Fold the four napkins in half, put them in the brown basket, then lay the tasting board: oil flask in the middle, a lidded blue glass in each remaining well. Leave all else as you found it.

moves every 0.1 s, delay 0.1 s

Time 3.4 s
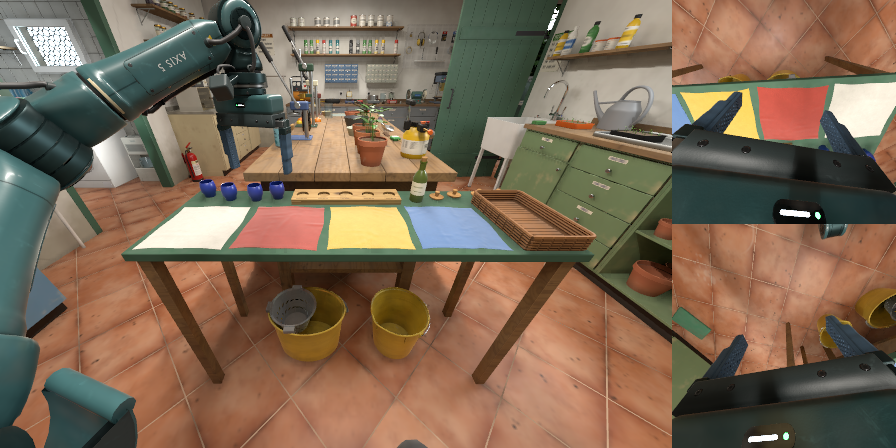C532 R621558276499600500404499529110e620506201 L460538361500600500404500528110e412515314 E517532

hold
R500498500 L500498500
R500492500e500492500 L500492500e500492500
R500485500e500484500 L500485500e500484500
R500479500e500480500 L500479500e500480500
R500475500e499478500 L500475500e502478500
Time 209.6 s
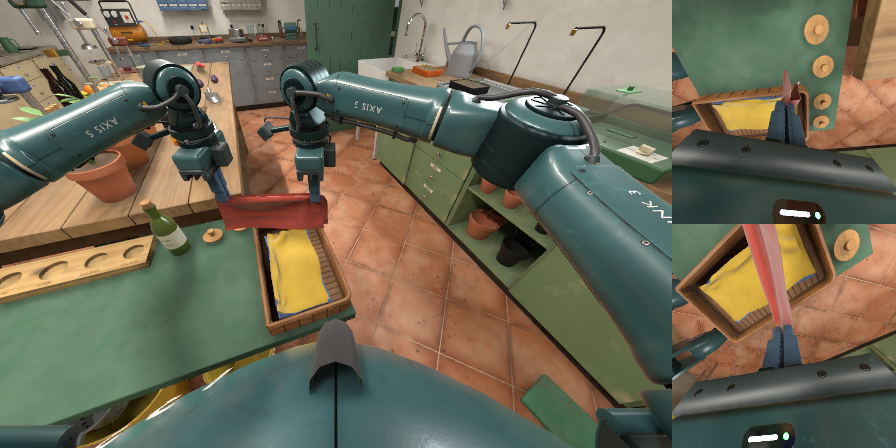C545 R487577348500600500501500600003e553530312 L436578349500600500501500600002e389540293 E500545

R510500496500506500500 L510500506500506501500
R513499494500508500500 L514500509500508501500
R516499493500510500500 L518500512500510500500
R518500491500512500500 L521499514501512500500
R520500490500514500500 L524499515501514500500
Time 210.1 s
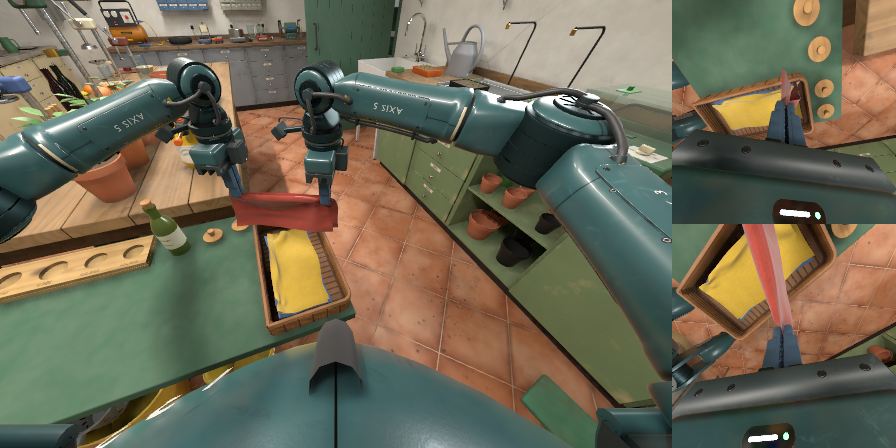C545 R495577344500600501518499598003e562529312 L444578354500600500518500598002e396540299 E500545

R520499489500515500500 L526500515501515500500
R519499489500515500500 L527500514500515500500
R517500489500515500500 L526500513500515500500
R515500489500515500500 L526500513501515500500
R514500489500514500500 L526500512501515500500
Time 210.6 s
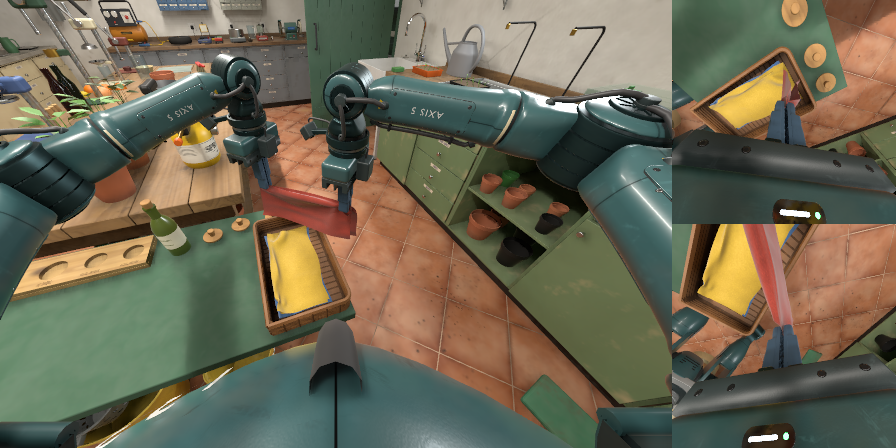C545 R504577338500600501545499589003e574529309 L459578362500600500546500589002e410539307 E500545

R513500490499514499500 L525500511501514499500
R511500490499514499500 L525500511501514499500
R509500490500514500500 L524500510501514500500
R508500490500513500500 L523500508501513500500
R507500490500513499500 L522500507501513500500
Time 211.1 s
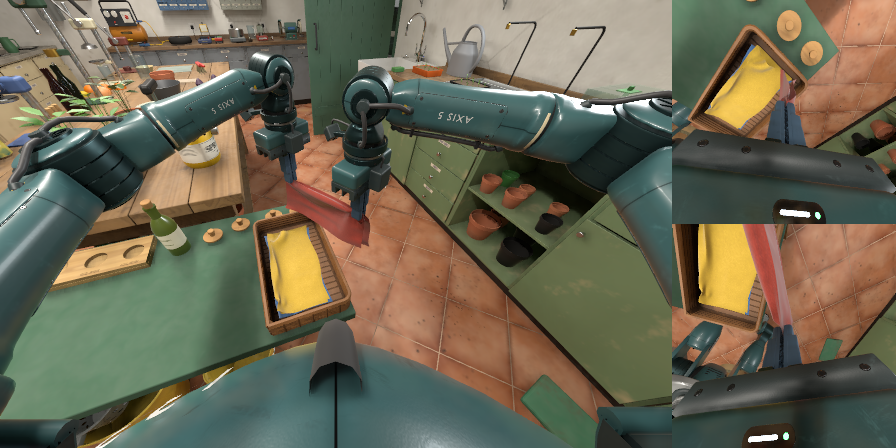C545 R510577333501600501567499574002e580529307 L472578367501600501567499574002e424537311 E500545

R505500490500513499500 L521500506501513499500
R504500489500513500500 L522500506501513499500
R503501489501513500500 L522501505501514499500
R502501489501514499500 L523502503501514499500
R501502489500514498500 L522502502501513499500
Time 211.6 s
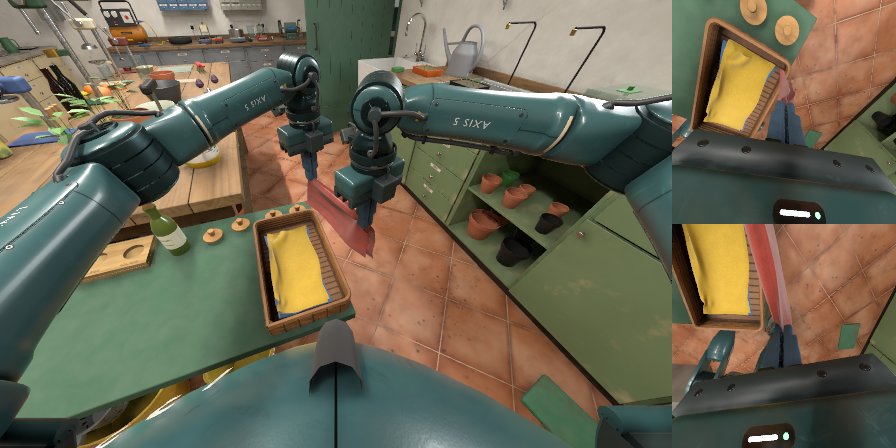C545 R512578327502600502584497554002e583528306 L485579370503600501584497554002e435536313 E500545

R500503490500513499500 L520503502501513499500
R500504492500511499500 L517504502501512499500
R499505494500508499500 L513505501501509499500
R497506496501506499500 L508506501501506499500
R496509497501504499500 L504508501501504498500
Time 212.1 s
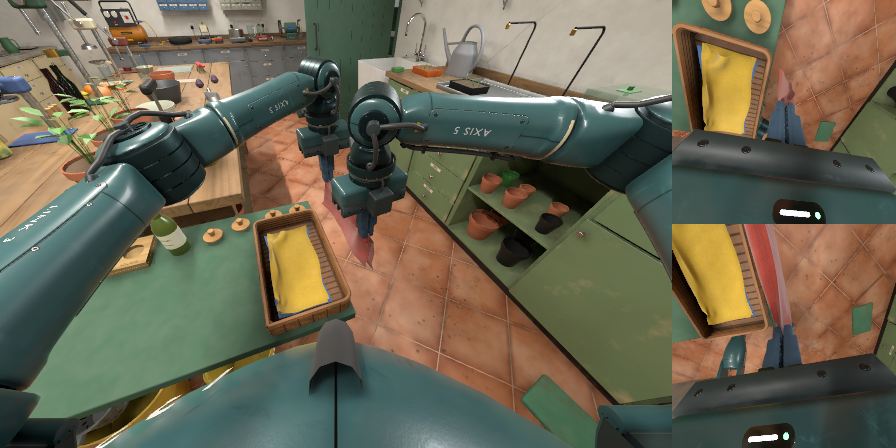C545 R512580323505600502593495537002e583528306 L493581371505600502593495537002e443537313 E500545

R496511498500503499500 L501511500500503498500
R497512499500502499500 L499513500500502499500
R497511499500501499500 L499511500
R498509498 L499508500
R499505499 L498505500
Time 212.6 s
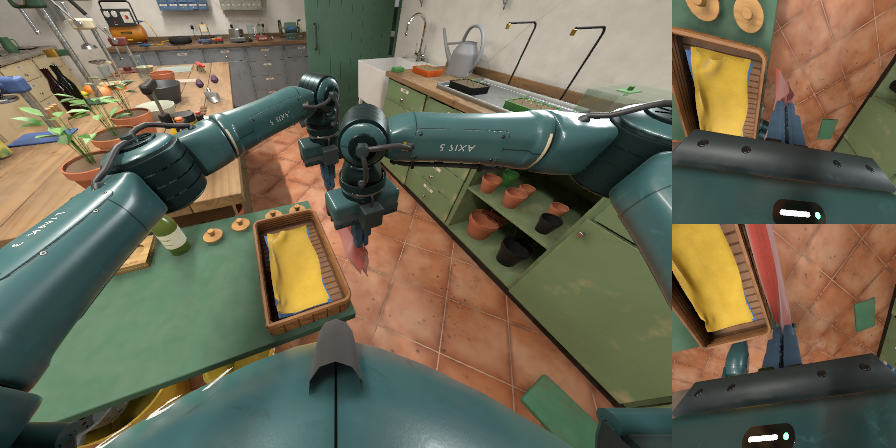C545 R510586322507600502594493534002e581530308 L493587371506600502594493534002e441540313 E500545

R499502500 L499503500
hold
L500500500
hold
hold
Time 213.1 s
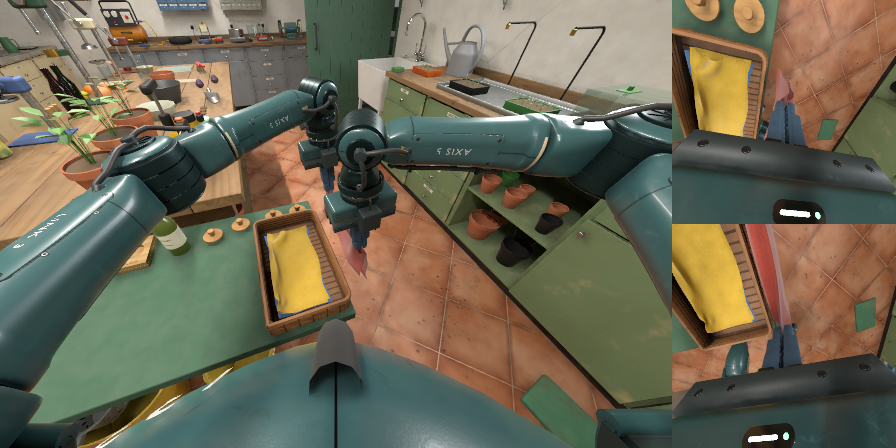C545 R510586322507600502594493534002e580531308 L493588370506600502594493534002e441540313 E500545

hold
R499501499 L499500500501501500500
R497502499500501500500 L497501499
R495503498501501499500 L494503498500501499500
R492504497 L491504497
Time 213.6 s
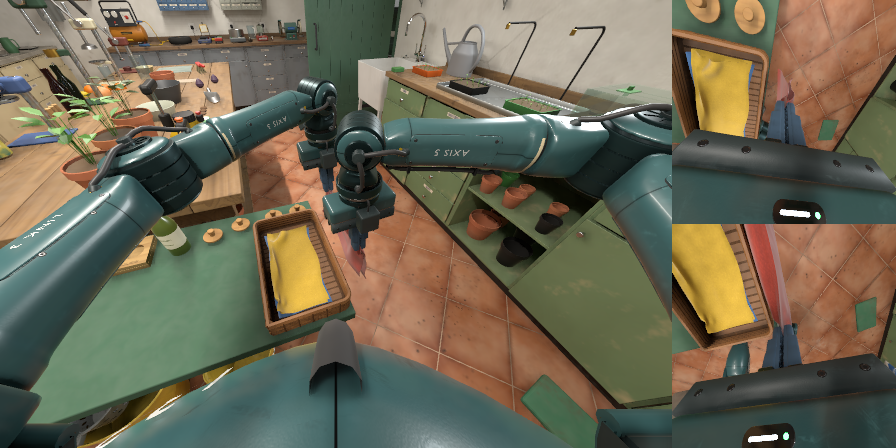C545 R509587322507600503594492533002e579531308 L491588370507600503594493533002e438541313 E500545

R489505495500500499500 L489505496500500498500
R488506495500500499500e485499504 L488506496
R487506495501500498500e484499504 L487507495501500498500
R487506495501500498500e483501504 L487507495
R487507495e485500503 L486506495501500498500
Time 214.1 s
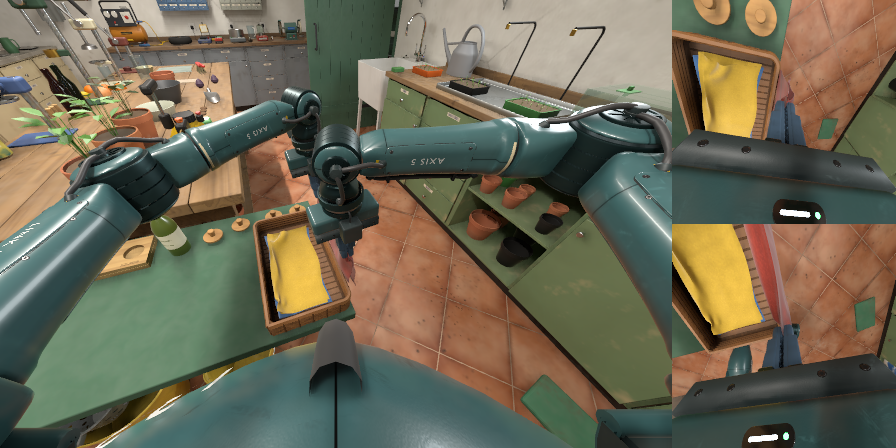C545 R501591319510599504594489533002e571531310 L484592367510599504594489533002e428545312 E500545

R487507495500500498500e484501503 L486506496
R486507495501500498500 L486507495500500498500
R486507495501500498500 L486507495501500498500
R486506494501500498500 L486507495501500498500
R486506494501499498500 L486506495501500498500
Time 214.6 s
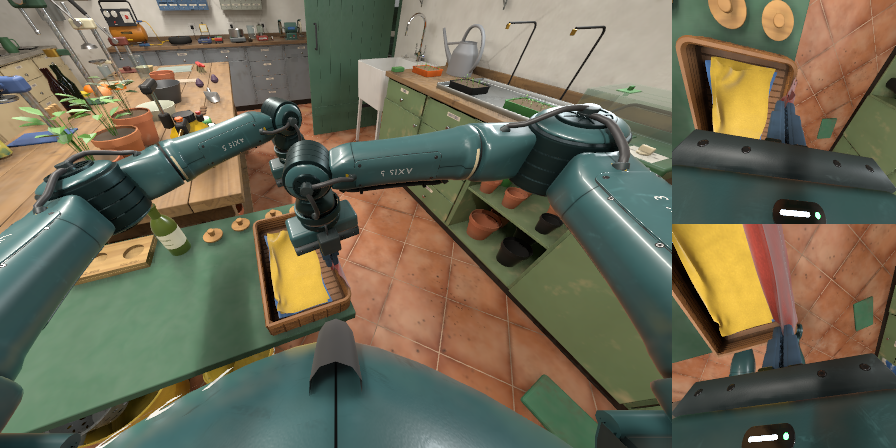C545 R494594316514599505593485533002e562532312 L477595365513599505593486533002e417548309 E500545

R486507495501500498500 L486506496501500497500
R486507495501500498500 L486507496
R487507495501500498500 L487507495500500498500
R487507495500500498500 L487507495501500497500
R487507495500500497500 L487508496501500497500
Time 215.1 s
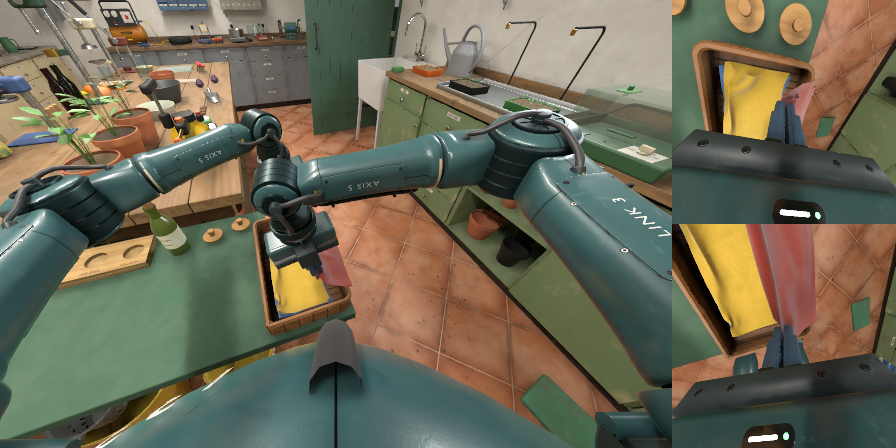C545 R487598314518598506593481533002e551534312 L470599362518598507593481533002e408551305 E500545

R487508495501500497500 L487509496501500497500
R487509495501500498500 L487509496501500497500
R488509495501500498500 L487509496501500497500
R488510495501500497500 L488509496501500497500
R488510495501500497500 L488510496501500498500
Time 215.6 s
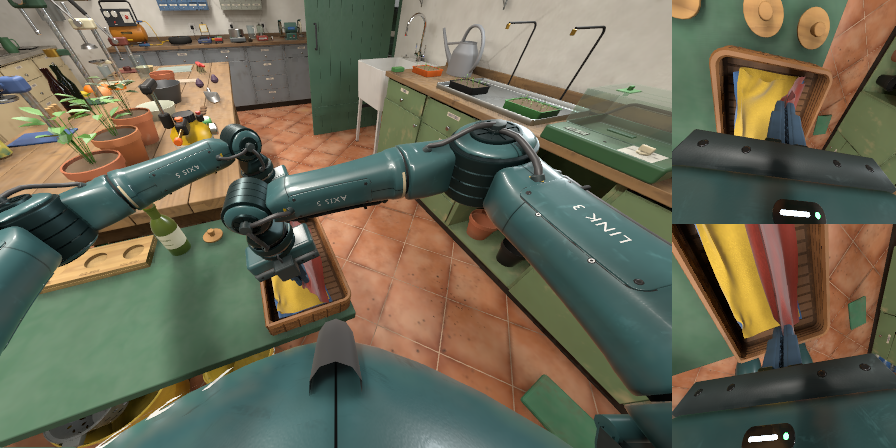C545 R480603311523597508591475532002e541536311 L463604360524597508591475532002e400554299 E500545

R488510495501500497500 L488510496501500498500
R489510496501500497500 L489510496502500497500
R489511496501500498500 L489511497502500497500
R489511496501500498500 L489511497501500497500
R491511496501500498500 L491512497
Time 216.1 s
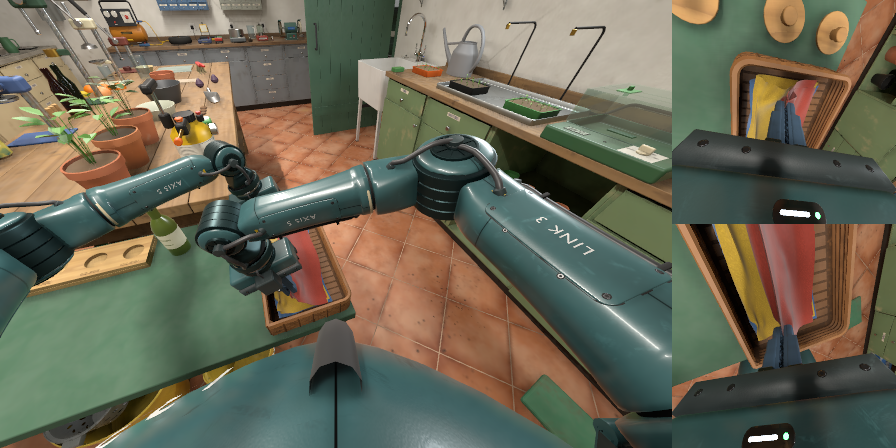C545 R474609309528595510590470532002e531540309 L456610357529595510590470532002e393558294 E500545

R493512497501500498500 L492512498501500498500
R495511498 L494511498
R496509498500500499500 L495509499
R497507498 L498507499
R498504499 L499504500500500499500
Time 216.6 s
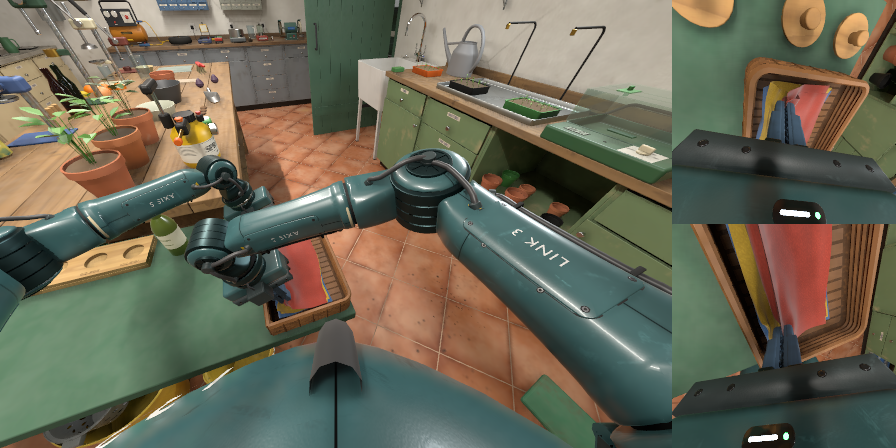C545 R471614308531594511589467531002e526543307 L453615356530595511589468531002e391560291 E500545

L499502500
R500501500
hold
hold
R500500500500500500514 L500500501500500500514
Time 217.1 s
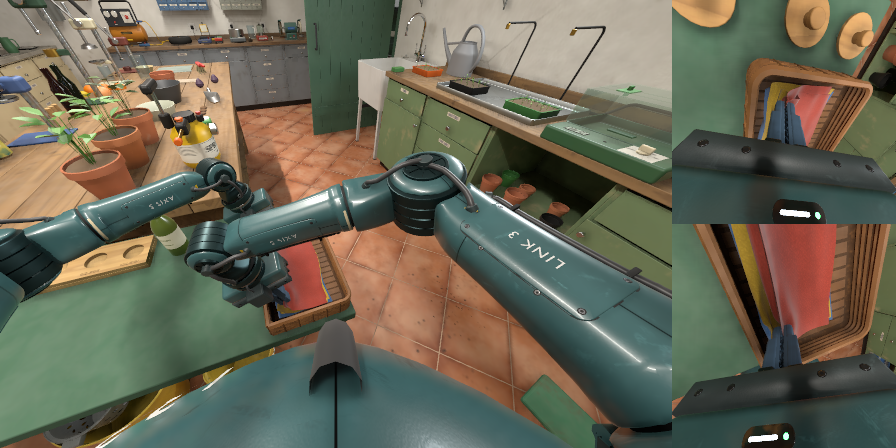C545 R471615308531595511589467531002e526543307 L453616356531594511589467531002e391560291 E500545

hold
hold
hold
R500499500
R500498500501499500500 L500498499
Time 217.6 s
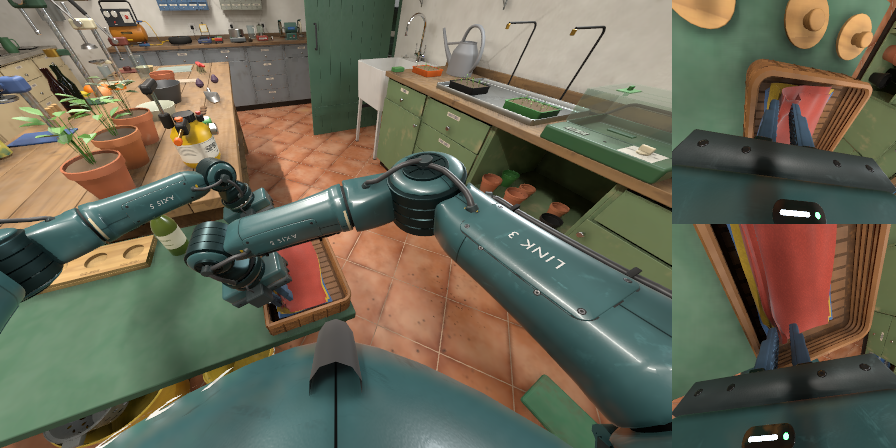C545 R471615308531595511589467531016e526543307 L453616356531594511589467531016e391560291 E500545

R499497500 L499497499501499500500
R498494499500499499500 L498494499
R496492498 L496492499
R496489498 L495489499
R495488499 L495488498
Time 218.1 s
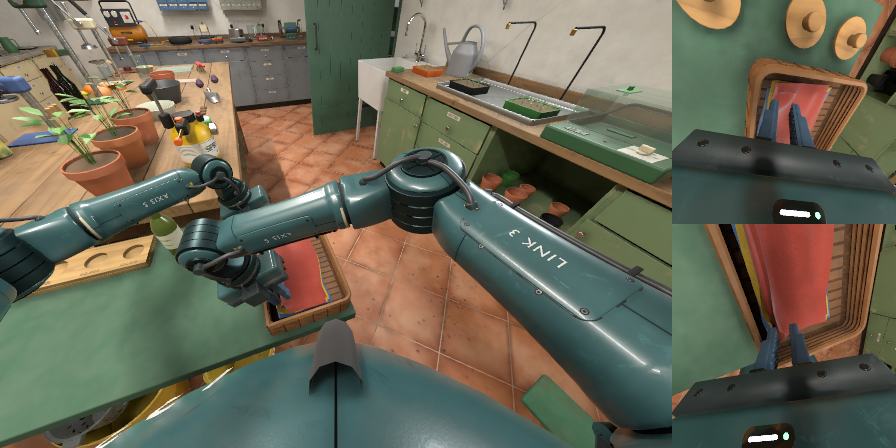C545 R469611307531594512588466532016e525541306 L452612356531594512589467532016e389559290 E500545

R495487499 L496487498
R496486498 L496487498
R497487499 L496488499
R498490500500500501503 L497489500500500501504
R501491501500498501500 L498491499499498502500
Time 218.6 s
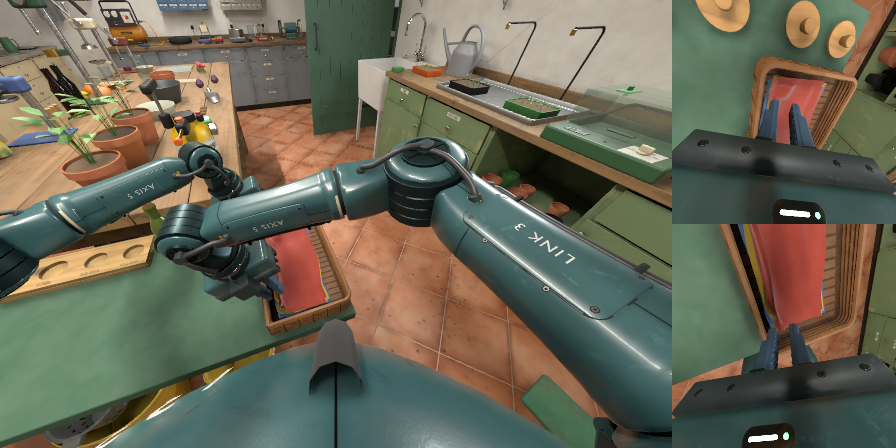C545 R467604307531594512589467533019e524538306 L450605355531594512589467532019e387556289 E500545

R505492501499495502503 L497492498498495502503
R509493502498492504500 L495493497498492503500
R511493504497489505503 L493493496498489505504
R512494506497487506500 L492494494497487506500
R513495507497485506504 L491495492496485506503
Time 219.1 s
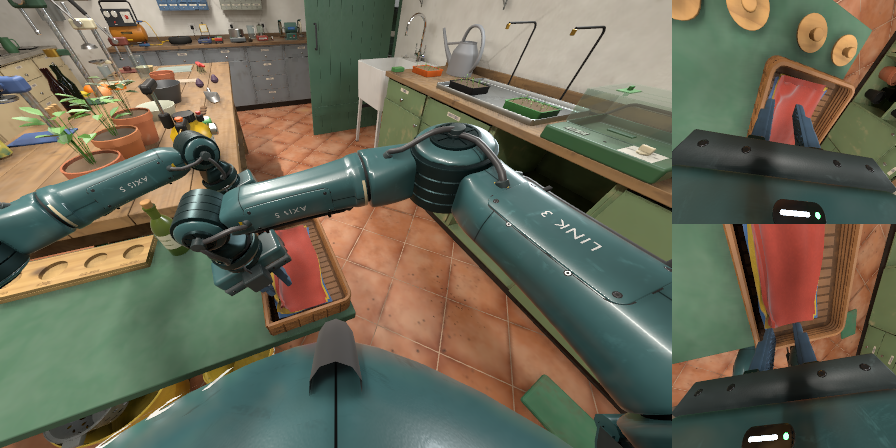C545 R472600308521597513584475548025e534535309 L446601353521597513584475548026e386553289 E500545

R514496507496484506500 L491496492496484506500
R514496507495484505503 L491496491495484506503
R513497509496485504500 L492497491495485505500
R511498509496486503500 L493498491496486504500
R510499508497487503500 L493499491497487503500
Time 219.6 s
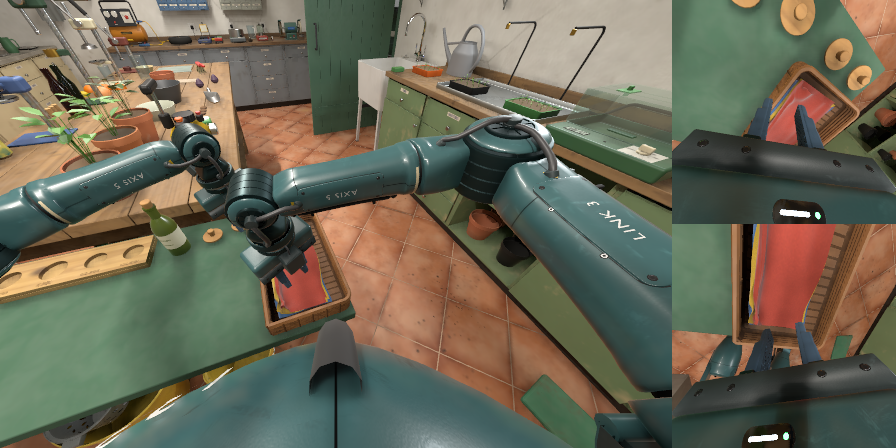C545 R479598313509599510568487572032e548535312 L442599348508599509568487572032e386551289 E500545

R509500508497487502500 L494500491497488502500
R508500509498487502500 L495500490497487502500
R508499510498488502500 L495500490497487502500
R508499509497488501500 L496500490498488502500
R507500510497487501500 L496500490498488501500
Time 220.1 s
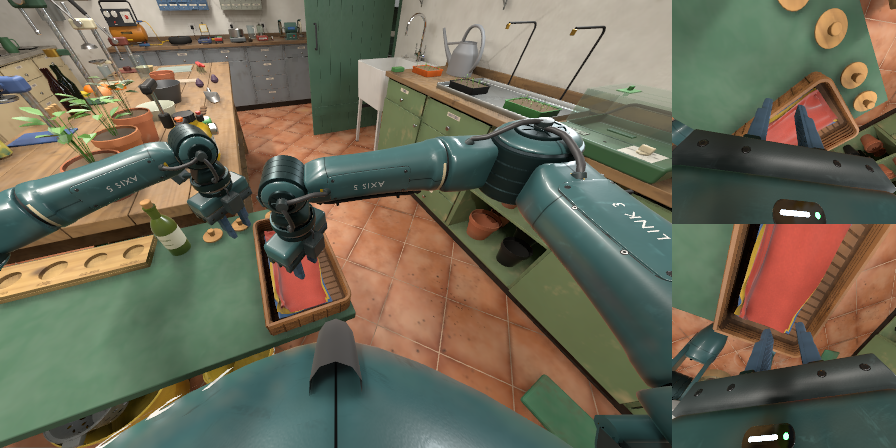C545 R484598318503600506548493587032e557536312 L439599343503600506549493587032e384550287 E500545

R506500510498487501500 L496500489497487501500
R505500510498487501500 L497499489497487501500
R505500511498487501500 L498499489498487501500
R505500511498488500500 L498500489498487500500e496496496
R504500511498488500500 L498500489498488500500
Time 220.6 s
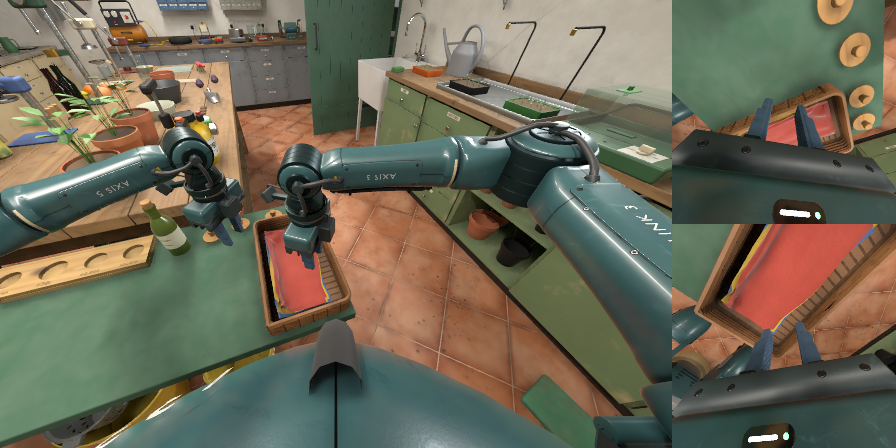C545 R487598323500600502525498597032e561537312 L437599337500600502526498597032e382550285 E500545

R503500510499488500500 L499500489498488500500
R503500509499489500500 L499500490498489500500
R502500509499490500500 L500500491499490500500
R501500508500492500500 L500500493499492500500
R501500506500493500500 L500500494499494500500
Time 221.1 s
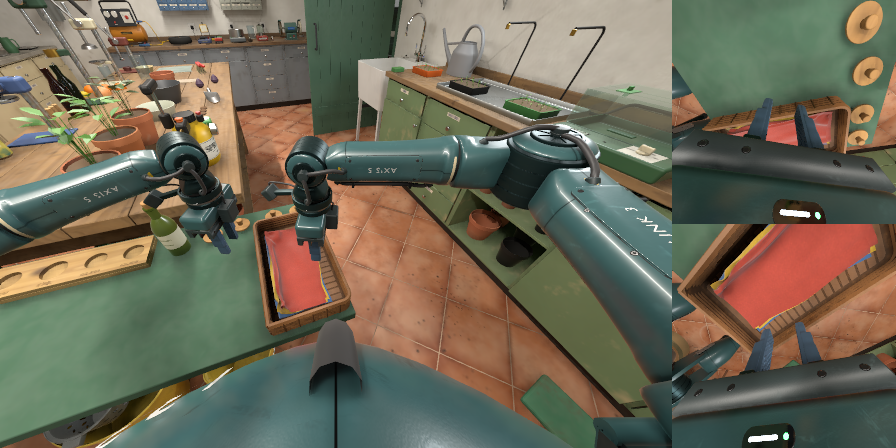C545 R488598329500600500506500600032e561538312 L437599332500600500506500600032e380550283 E500545

R501500504500495500500 L500500496500495500500
R500500503 L500500497
R500500501500499500500 L500500499500499500500
R500500500
hold
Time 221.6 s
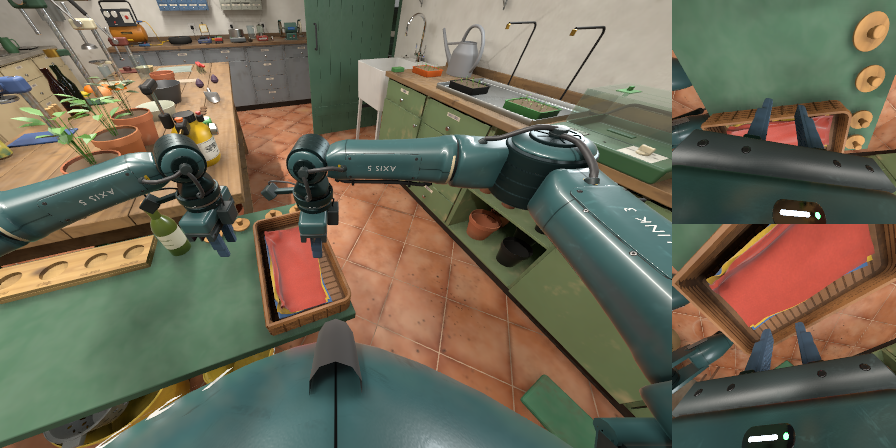C545 R488598330500600500500500600032e561538312 L437599330500600500501500600032e380550282 E500545

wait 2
B500501500
B499503501
B499505501
B498507502
B498509502
B497510502
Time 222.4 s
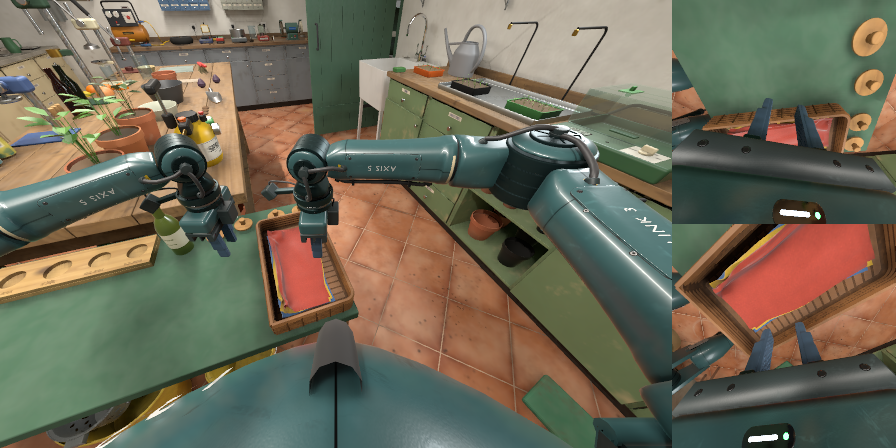C545 R488598330500600500500500600032e560538312 L437599330500600500501500600032e379550282 E500545

B497512502
B497514503
B497515504
B496516504
B495518504
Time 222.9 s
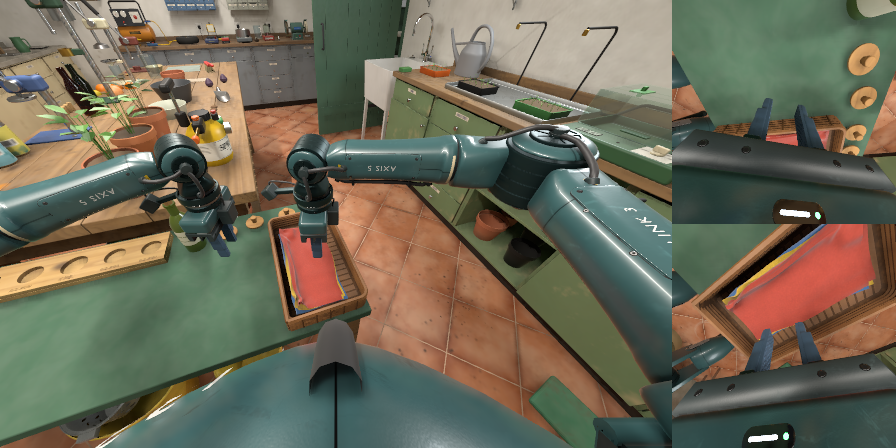C545 R488598330500600500500500600032e560538312 L437599330500600500501500600032e379550282 E500545

B495520504
B495521505
B494522505
B494524505
B493525505
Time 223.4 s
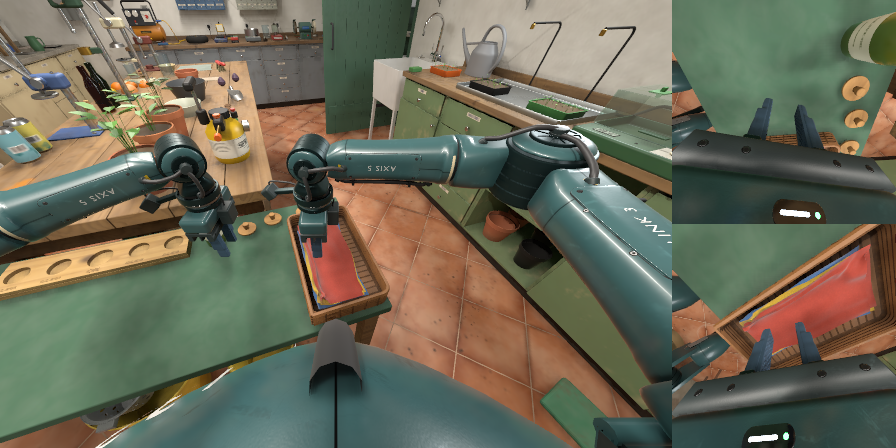C545 R488598330500600500500500600032e561538312 L437599331500600500501500600032e380550283 E500545

B493527506
B493528507
B493529507
B492530507
B492531507
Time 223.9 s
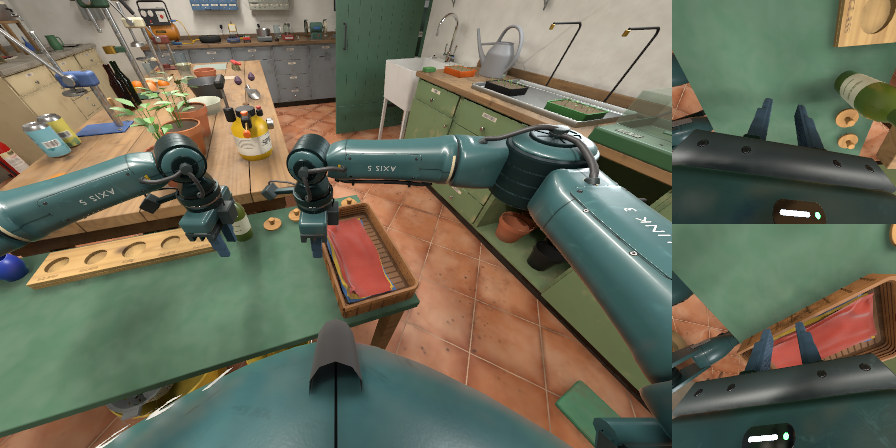C545 R488598330500600500500500600032e559538312 L437599330500600500501500600032e378550282 E500545

B492532507
L500500500 B492533507
B491535507
B491536508
B491536508
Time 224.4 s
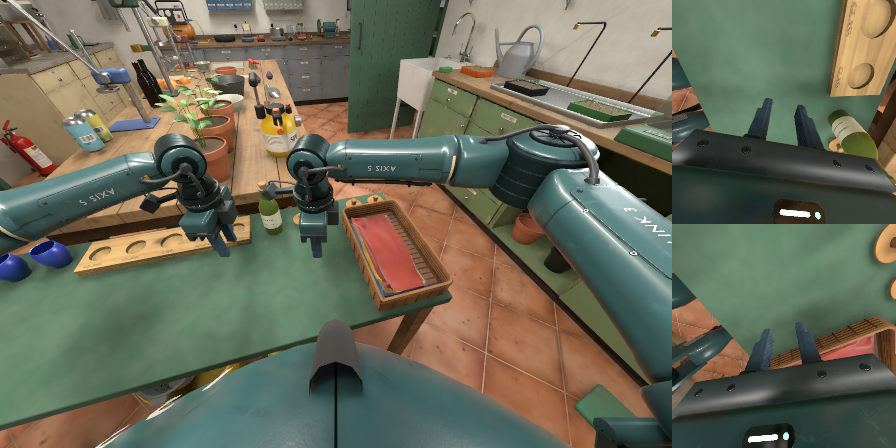C545 R488598330500600500500500600032e561538312 L437599330500600500501500600032e380550283 E500545

B491536508
B490537508
B490538509
B490539509
B490539509
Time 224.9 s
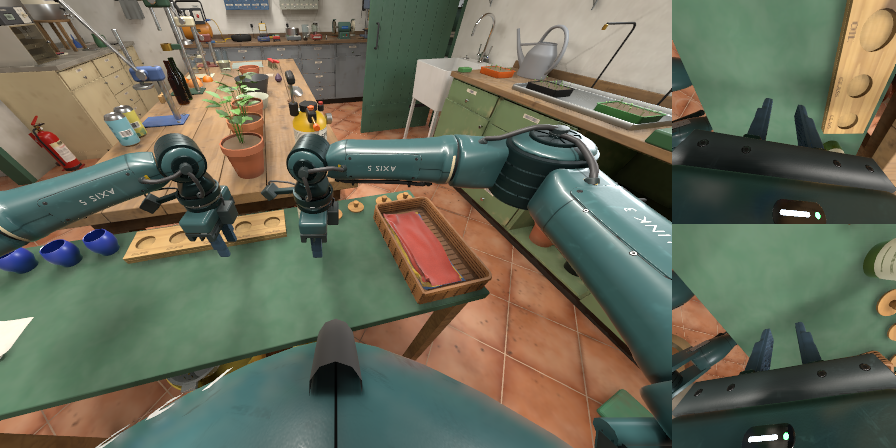C545 R488598330500600500500500600032e558538312 L437599331500600500501500600032e377550282 E500545

B490539509
B490539509
B490540509
B490540509
B490540509
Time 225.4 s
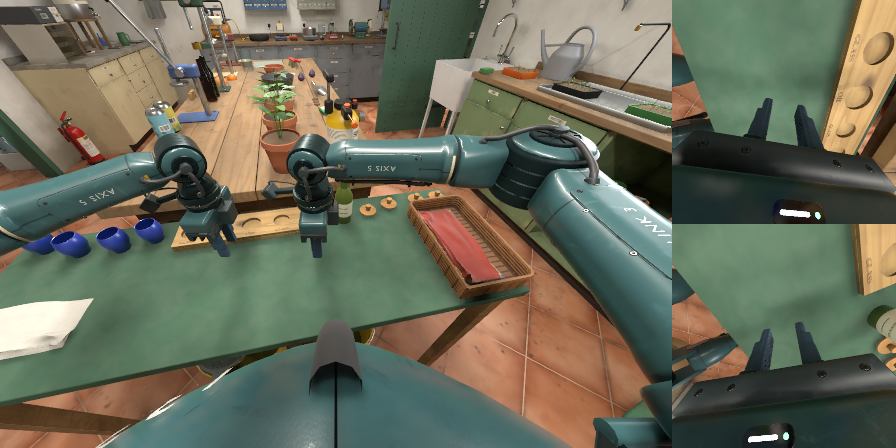C545 R488598330500600500500500600032e558538312 L437599330500600500501500600032e377550282 E500545

B489541509
B489541509
B490540509
B490540509
B490539508
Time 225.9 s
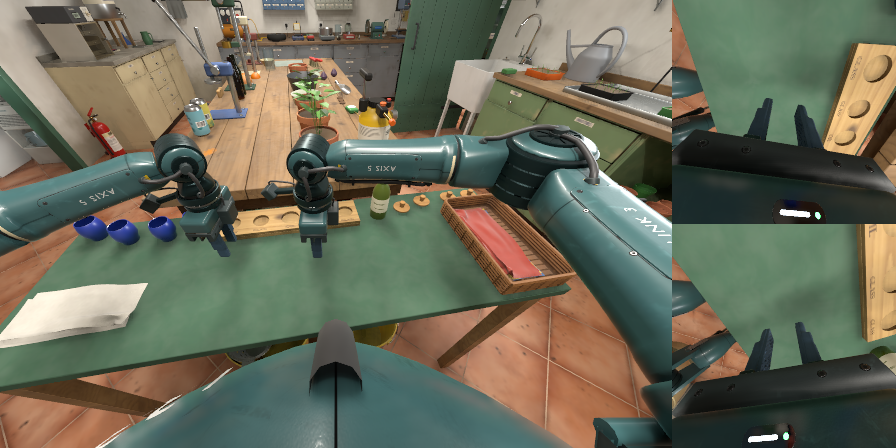C545 R488598330500600500500500600032e559538312 L437599330500600500501500600032e378550282 E500545

B490539508
B490539509
B490539509
B490538509
B491537508
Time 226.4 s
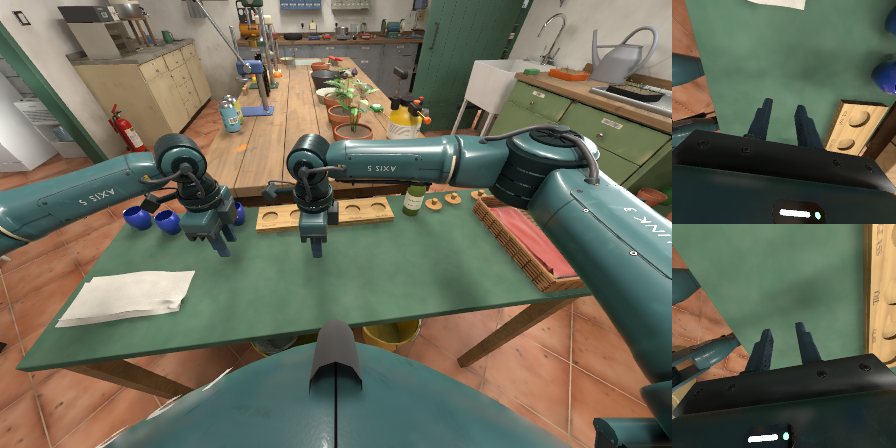C545 R488598330500600500500500600032e561538312 L437599330500600500501500600032e380550283 E500545

B491536508
B491536508
B491535508
B491534508
B491533507
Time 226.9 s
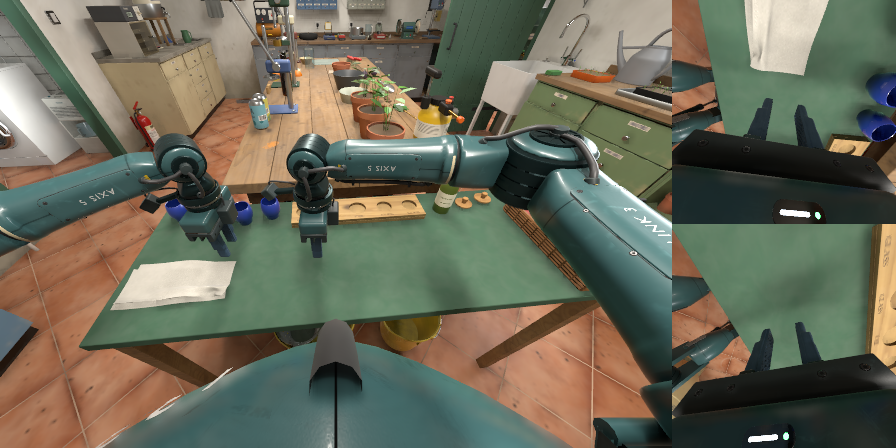C545 R488598330500600500500500600032e559538312 L437599330500600500501500600032e378550282 E500545

B492533507
B492532507
B492530507
B493528506
B493528506
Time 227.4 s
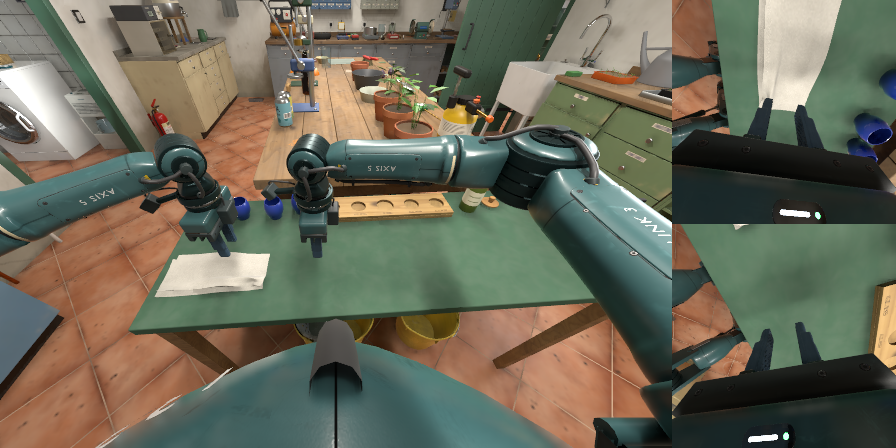C545 R488598330500600500500500600032e559538312 L437599330500600500501500600032e378550282 E500545

B493527506
B494525506
B494523505
B494522505
B495521505
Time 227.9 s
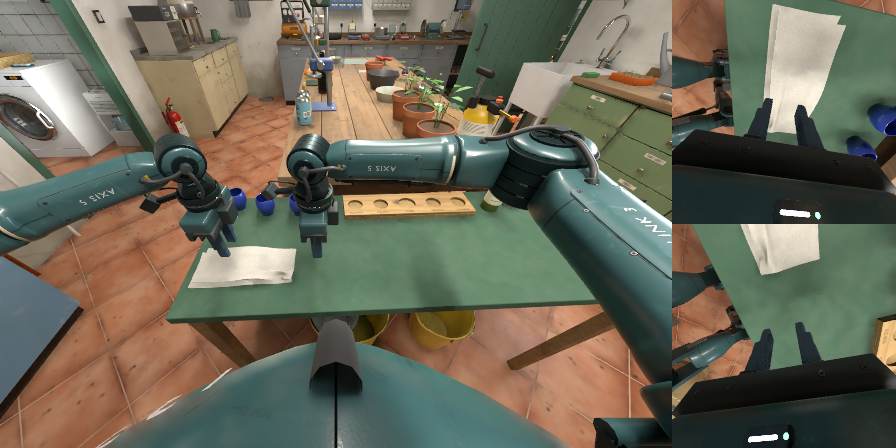C545 R488598330500600500500500600032e560538312 L437599330500600500501500600032e378550282 E500545

B495520505
B496518504
B496516503
B496514503
B497513503
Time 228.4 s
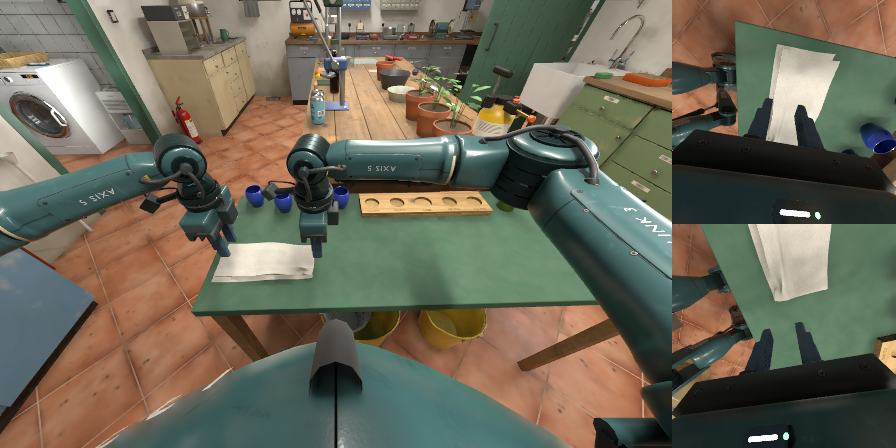C545 R488598330500600500500500600032e560538312 L437599330500600500501500600032e379550282 E500545

B497512503
B498510502
B498508502
B498506501
B499505501
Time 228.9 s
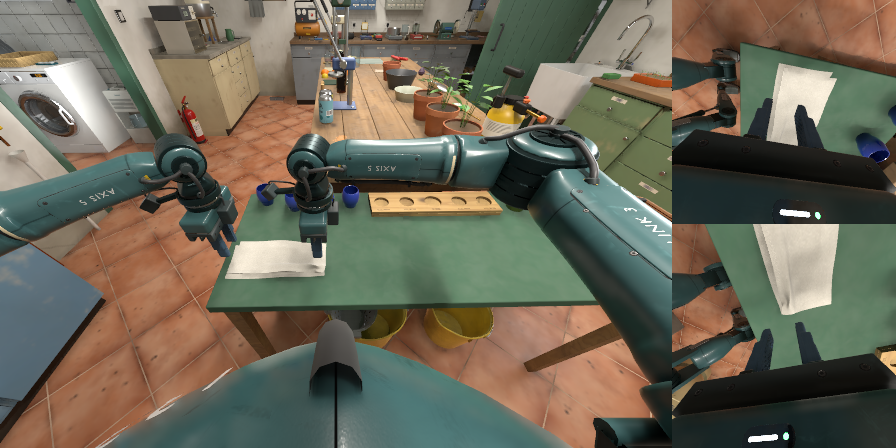C545 R488598330500600500500500600032e561538312 L437599330500600500501500600032e380550282 E500545

B499503501
hold
hold
hold
hold
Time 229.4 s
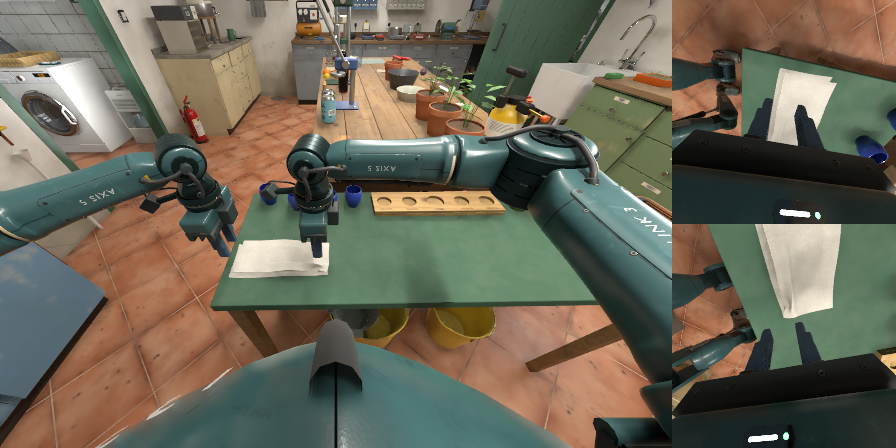C545 R488598330500600500500500600032e561538312 L437599330500600500501500600032e380550283 E500545

hold
R500503500 L500503500
R499507500 L499507499
R498513500500499500500 L498513498500499500500
R498516500 L497517498
R498518500500499500500 L497518498500498500500
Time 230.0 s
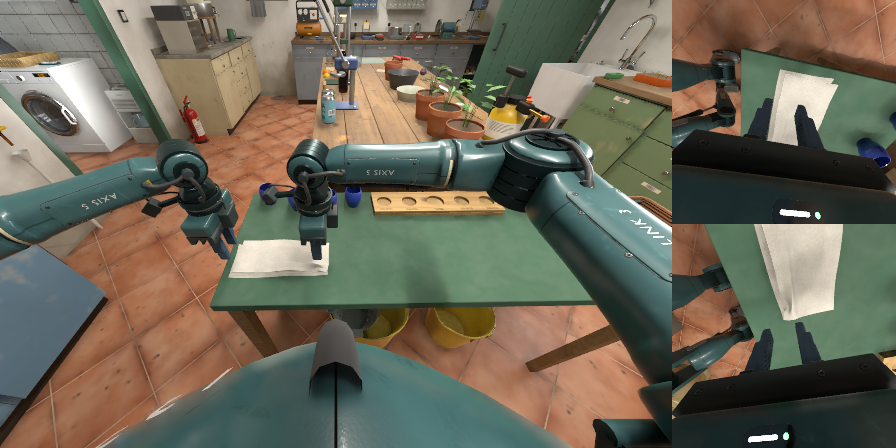C545 R488602330500600500500500600032e560540312 L437603330500600500500500600032e379552281 E500545

R498518501500498500500 L498518499
R498519500 L498519498500499500500
R498519500500499500500 L497518498500499500500
R498518501500499500500 L497518498500498500500
R498517501500499500500 L498517499
